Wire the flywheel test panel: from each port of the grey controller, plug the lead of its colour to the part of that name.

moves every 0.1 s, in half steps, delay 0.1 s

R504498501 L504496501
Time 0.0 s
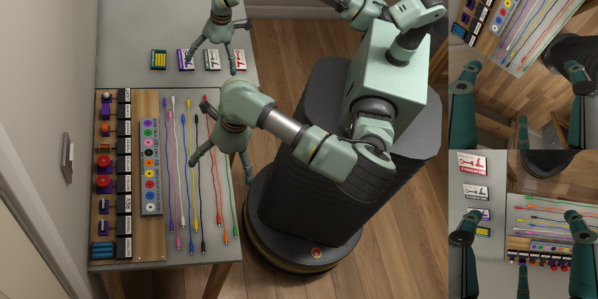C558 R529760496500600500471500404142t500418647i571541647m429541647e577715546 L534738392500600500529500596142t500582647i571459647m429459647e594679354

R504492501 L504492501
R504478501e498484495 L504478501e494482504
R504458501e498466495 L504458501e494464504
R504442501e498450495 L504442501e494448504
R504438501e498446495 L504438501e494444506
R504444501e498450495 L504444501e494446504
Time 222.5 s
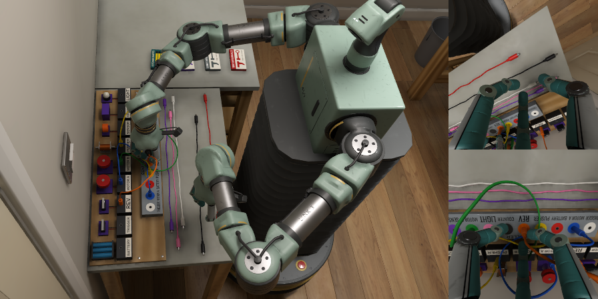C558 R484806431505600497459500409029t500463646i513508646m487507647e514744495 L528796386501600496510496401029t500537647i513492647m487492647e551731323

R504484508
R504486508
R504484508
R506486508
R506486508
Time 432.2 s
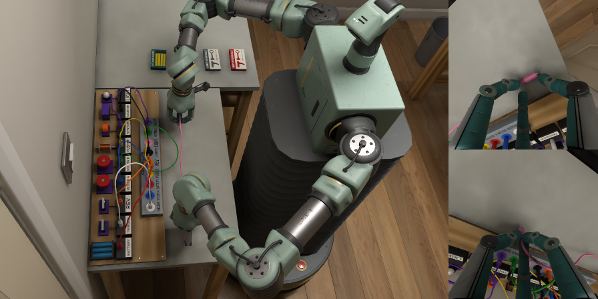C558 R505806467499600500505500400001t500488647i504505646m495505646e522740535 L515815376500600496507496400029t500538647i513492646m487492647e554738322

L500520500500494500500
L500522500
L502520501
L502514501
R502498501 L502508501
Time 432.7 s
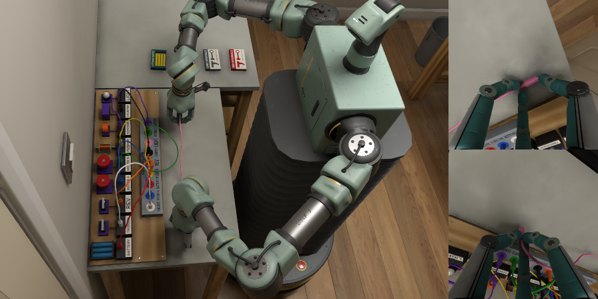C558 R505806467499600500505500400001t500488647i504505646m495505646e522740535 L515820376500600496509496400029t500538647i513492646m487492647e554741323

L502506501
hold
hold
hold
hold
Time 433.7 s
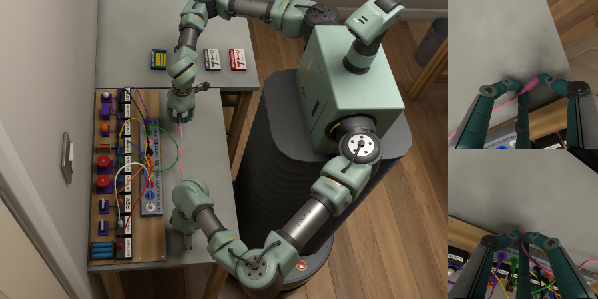C558 R505806467499600500505500400001t500488647i504505646m495505646e522740535 L515821375500600495509495400030t500539647i513492646m487492647e554742323

hold
hold
hold
Li497502500m503503500
hold
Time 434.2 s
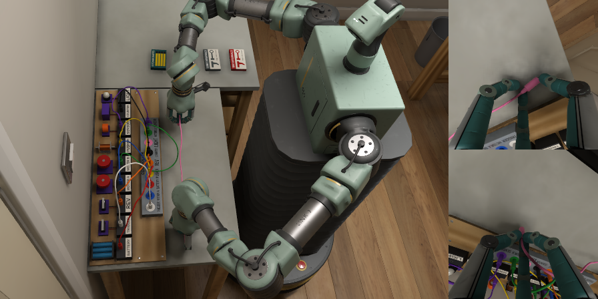C558 R505806467499600500505500400001t500488647i504505646m495505646e522740535 L515821375500600495509495400029t500539647i512493646m488492647e554742323

Li496502500m504503500
L502498501i497502500
hold
hold
hold
hold
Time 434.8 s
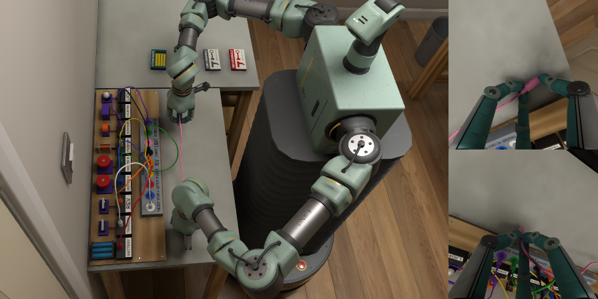C558 R505806467499600500505500400001t500488647i504505646m495505646e522740535 L515821375500600495509495400022t500539647i508495646m491495647e554742323

hold
R501498511
R500498519
R499498527
R500498525 L504496501496500501500
R500498519 L503494503485500499500
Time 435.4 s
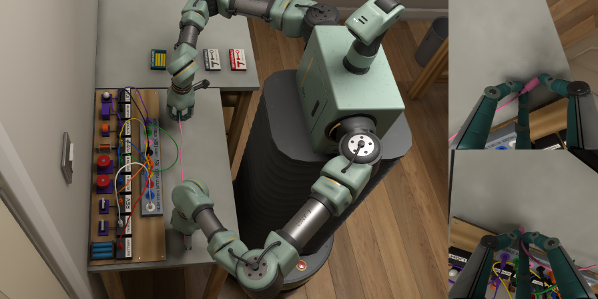C558 R505806471499600500505500400001t500488647i504505646m495505646e523740538 L515821375500600495509495401022t500538647i508495646m491495647e554742323

L502492507475500498500
L499488508465500497500
L499486508459500497500
L500488506457500496500
L502492507455500495500
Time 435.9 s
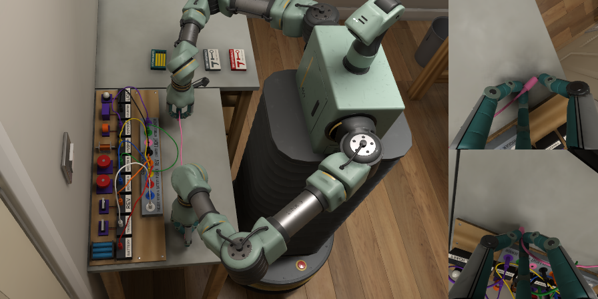C558 R505806472499600500505500400001t500488647i504505646m495505646e523740539 L515819375503594467508467406022t500538647i508495646m491495647e543738334

L502494507455498495500
L502494507454500497500
L500496506456500498500
L500496506456500498500
L502496507457500496500
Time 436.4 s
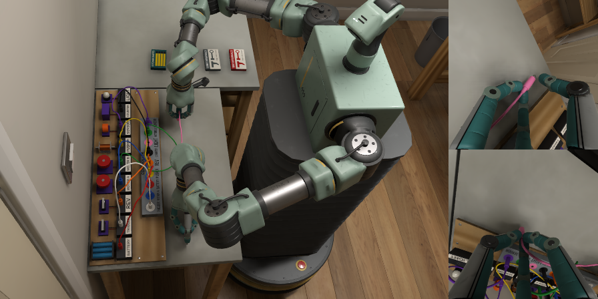C558 R505806472499600500505500400001t500488647i504505646m495505646e523740539 L515818376505580440508440421022t500538647i508495646m491495647e531735353

L502496505457500496500
L502498505465500497500
L501498503473500497500
L502498501485500499500
hold
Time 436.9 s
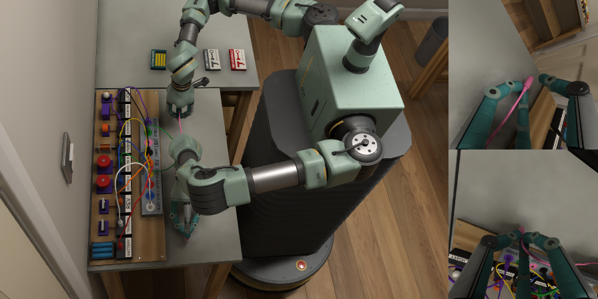C558 R505806472499600500505500400001t500488647i504505646m495505646e523740539 L515817376507562422506421438022t500538647i508495646m491495647e525736369

hold
hold
L503498499500500500500
hold
R503496497
L503498499
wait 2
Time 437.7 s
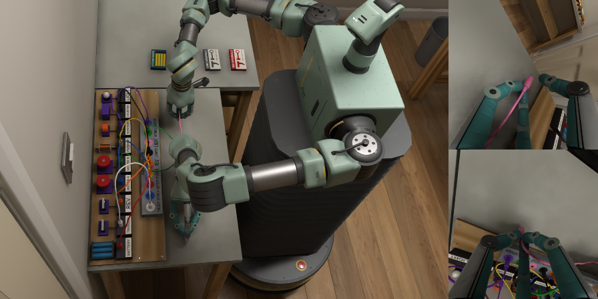C558 R505806472499600500505500400001t500488647i504505646m495505646e523740539 L515818376507562422506421439022t500538647i508495646m491495647e525736370

hold
Lt500496502i497502499m503502498
hold
Lt500496502
Lt500496502
Lt500496502
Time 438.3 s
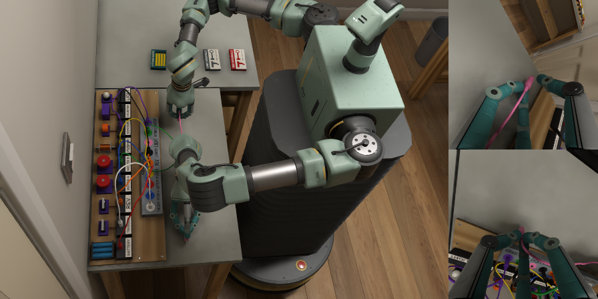C558 R505806472499600500505500400001t500488647i504505646m495505646e523740539 L515818376507562422506421439016t500534649i506497646m493497646e525736370

Lt500494501
Lt500492500
Lt500491499
Lt500490498
Lt500490498
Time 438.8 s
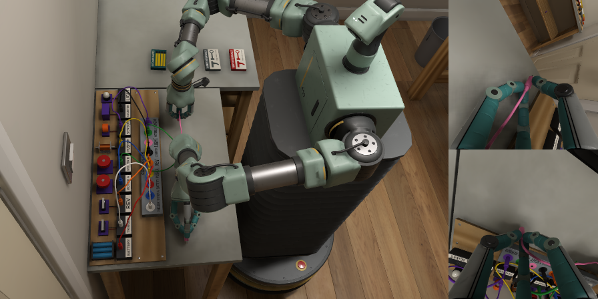C558 R505806472499600500505500400001t500488647i504505646m495505646e523740539 L515818376507562422506421439009t500523650i506497646m493497645e525736370

Lt500490498
Lt500489497i499501499m502501500
Lt500487495i498502498m503503499
Lt500493497i501501500m499501500
R501498496 L502492501504500501500t500492496i493505496m507505495
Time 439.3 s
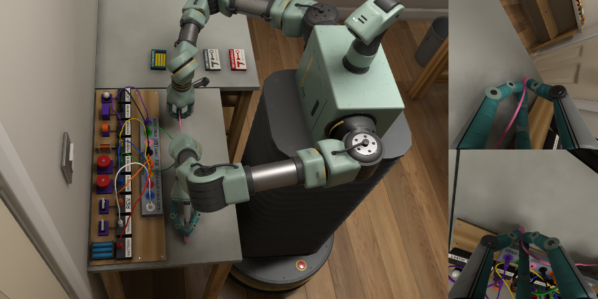C558 R505806472499600500505500400001t500488647i504505646m495505646e523740539 L515818376507562422506421439003t500512648i506495646m493495647e525736370

R503498492 L501486503508500501500t500490495i487508492m513509491
R503498484 L501478509518500502500t500486493i483510489m517511488
R506496477 L500470513527500501500t500485492i486509490m514510490
R506496470 L499464515537500504500
R505496468 L499466515543500504500
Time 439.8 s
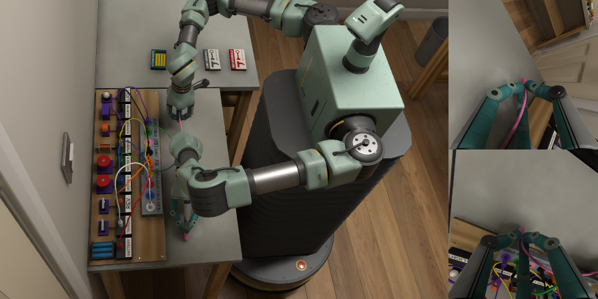C558 R505806469500600500505500400001t500488647i504505646m495505646e522740536 L515814378506571430506429430001t500512647i504496645m494495645e527732362

R503498472 L501472515545500505500
R503498480 L502478513547500504500
R504498489 L502482513547500505500
L500482513547500505500
L500484513547500505500
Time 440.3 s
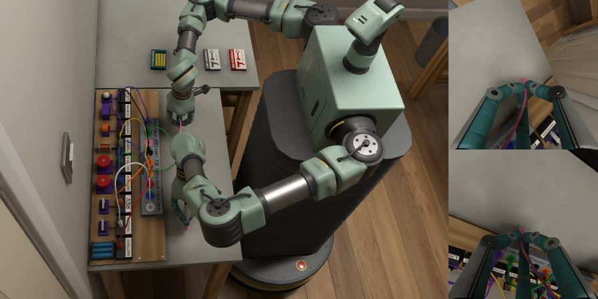C558 R506806464499600500505500400001t500488647i504505646m495505646e520741532 L514810382504591458508458409001t500512647i504496645m494495645e535732343

L500484513547500504500
L501484511545500505500
L502486511541500503500
L501488509533500503500
L502492507525500502500
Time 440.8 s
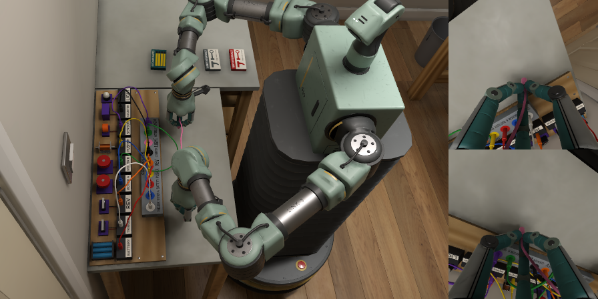C558 R506806464499600500505500400001t500488647i504505646m495505646e520741532 L514807386501600494509494401001t500512647i504496645m494495645e547737329

L501494504
hold
L501496503502500501500
hold
L504498501
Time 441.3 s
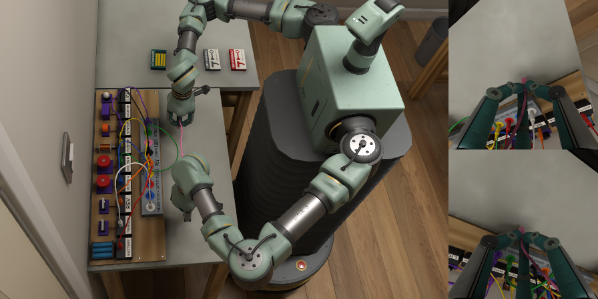C558 R506806464499600500505500400001t500488647i504505646m495505646e520741532 L514806387500600500509500400001t500512647i504496645m494495645e549738327

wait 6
L501496503
hold
hold
hold
R502484501 L501490511500498500500
R502468501 L500480523500492500500
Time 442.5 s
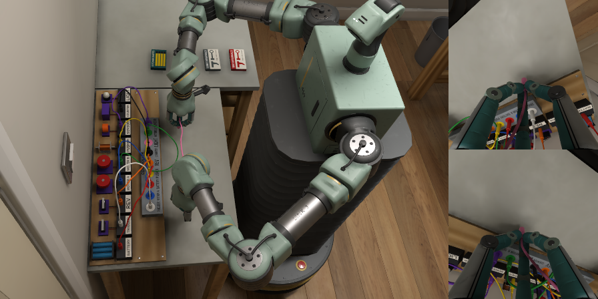C558 R506806464499600500505500400001t500488647i504505646m495505646e520741532 L514806387500600500509500400001t500512647i504496645m494495645e549738327

R497438503500498500500 L499460546498484499500
R494414506 L496444566498478499500
R485390512500494500500 L494430587498472499500
R480378516500492500500 L492422597497468501500
R474372521500490500500 L493418601496466501500e437460584
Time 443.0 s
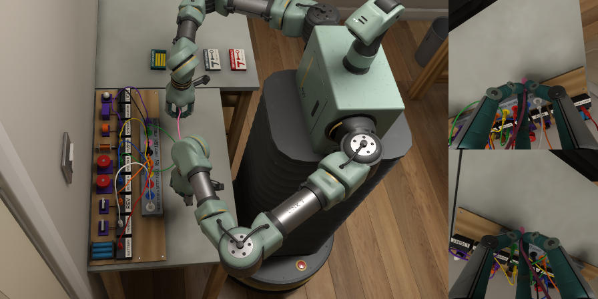C558 R504790465499600500507500400001t500488647i504505646m495505646e519728534 L513796400501600499524499403001t500512647i504496645m494495645e539734338

R469372521500490500500 L493414601496464501500e441456592
R464376524500488500500 L493414601498464499500e445454598
R459382526500486500500 L493418601498466499500
R448404535500480500500 L493438601498470499500
R432424544500476500500 L493458601497474501500
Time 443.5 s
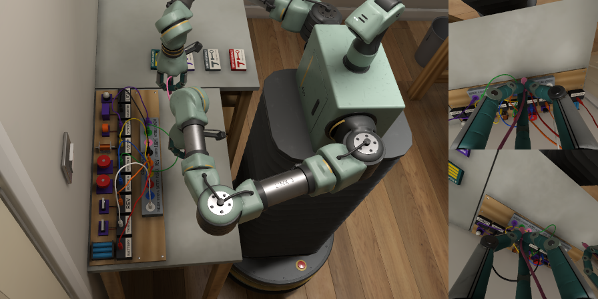C558 R495763470499600500517500401001t500488647i504505646m495505646e521710536 L511778422501600496549496413001t500512647i504496645m494495645e527724359

R414454555499470504500 L493496599499482502500
R403476562499466508500 L493530595500488500500
R396490568499464515500 L494554587
R394498567500464519500t500512494i488491492m512492492 L495562576
R400504565502464520500t500514493i487490490m513491491 L497552558
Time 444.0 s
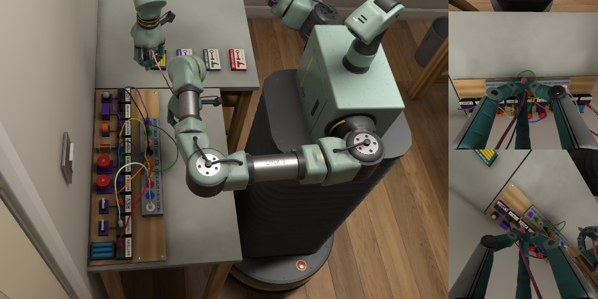C558 R475755484495600498540500408001t500488647i504505646m495505646e523704539 L509781444502600496559495419001t500512647i504496645m494495645e523728379

R410514558502466518500t500515492i485489489m515490489 L499536540
R429534546503474510500 L502516520
R449556531501482503500 L502506505
R471580516501490496500
R488594504503496492500t500513493i488490491m512491491
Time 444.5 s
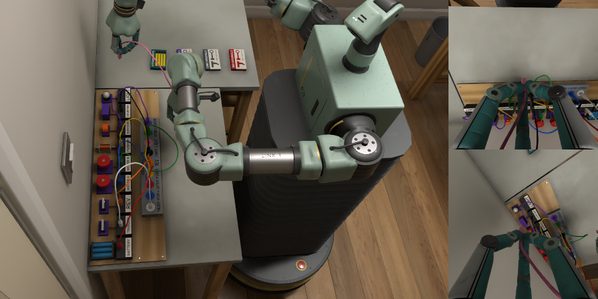C558 R456765495488599497558504419000t500488647i504505646m495505646e521710537 L508788451502600496559496419001t500512647i504496645m494495645e523732385

R498604499501498490500t500511495i490492493m510493493
R503606497502500488500
R503602499501500490500
R503594497501500490500
R503576497501500492500
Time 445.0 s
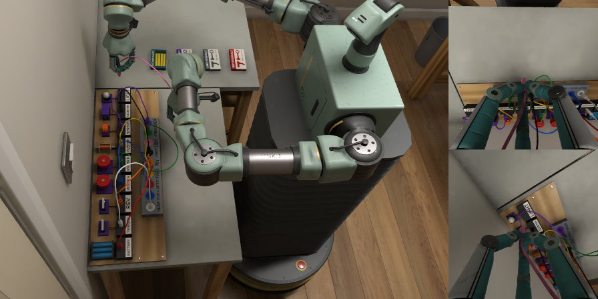C558 R456786495496600498559501419001t500488647i504505646m495505646e519723533 L508788451502600496558496419001t500512647i504496645m494495645e523732385

R505554498502500494500
R504530499
hold
R503500499
hold
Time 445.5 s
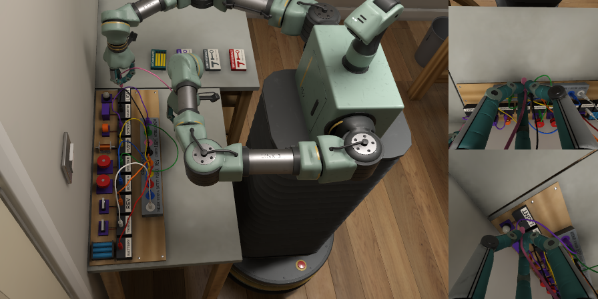C558 R456796495500600499559499419001t500488647i504505646m495505646e518727531 L508788451502600496558496419001t500512647i504496645m494495645e523732385

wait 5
R505496498 L503496497
hold
hold
hold
R503506499499500502500
R503516499499500504500
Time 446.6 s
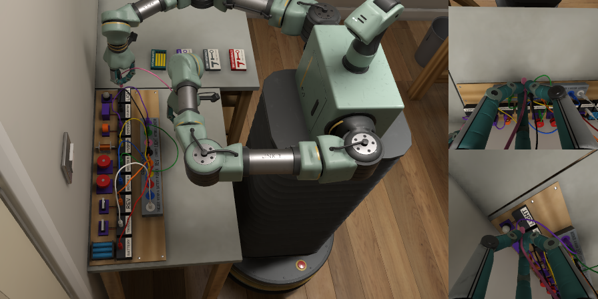C558 R456797495499600499559499419001t500488647i504505646m495505646e518727531 L508788451502600496558496419001t500512647i504496645m494495645e523732384

R503530499500500506500
R503534499500500506500
R503532497
R503524497
R503516497
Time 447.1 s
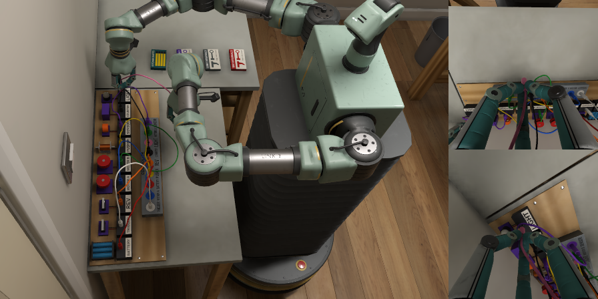C558 R456804495496600498559501419001t500488647i504505646m495505646e519732532 L508788451502600496558496419001t500512647i504496645m494495645e523732384

R503512499
R504514499
R504516499
R504518499
R503522499t500512494i488491492m512492493
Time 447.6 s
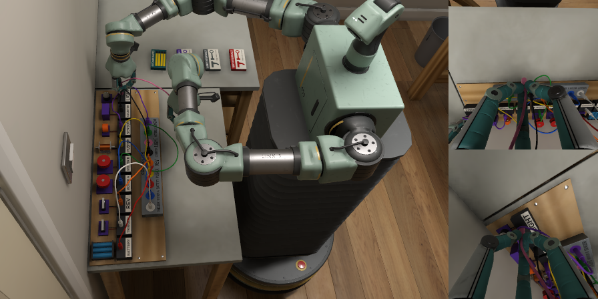C558 R456807495496600498559501419001t500488647i504505646m495505646e519734531 L508788451502600496559496419001t500512647i504496645m494495645e523732384

R503524499t500514493i487490491m513491491
R504526499t500515492i485489489m515490490
R504522499
R506510500
R506506502
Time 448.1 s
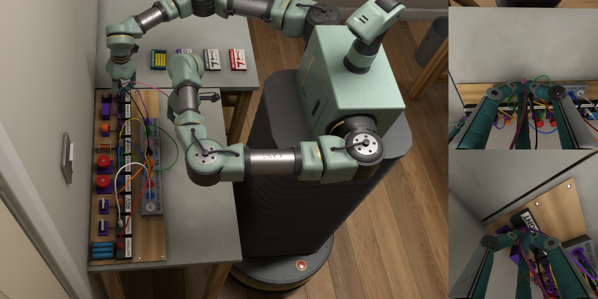C558 R456808495495600498559501419000t500488647i504505646m495505646e518735530 L508788451502600496559496419001t500512647i504496645m494495645e523732384

R506500502
hold
R506500500
hold
hold
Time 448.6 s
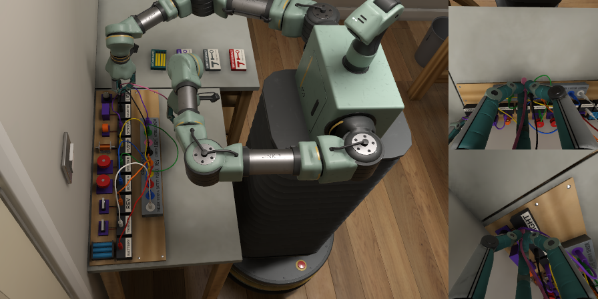C558 R456808495496600498559501419000t500488647i504505646m495505646e519734531 L508788451502600496558496419001t500512647i504496645m494495645e523732384

Rt500496499i504502500m497502500
hold
Rt500495499m496502500
Rt500495499i504502500m496502500
Rt500495499i504502500m496502500
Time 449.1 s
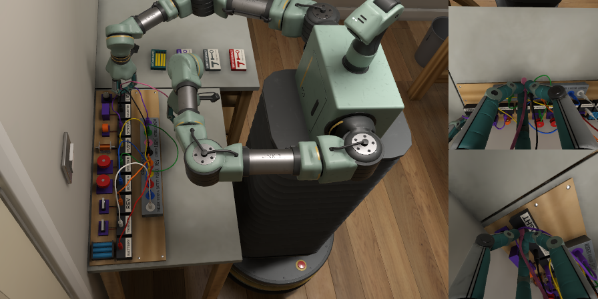C558 R456809495496600498559501419011t500482646i508507646m490507646e519735531 L508788451502600496558496419001t500512647i504496645m494495645e523732384

R503496499t500495499i504502500m496502500
Rt500493501i504502500m496502500 L503498497
Rt500491501i504501500m496501500
Rt500491501i504501499m496501499
Rt500491500i504501499m496501499
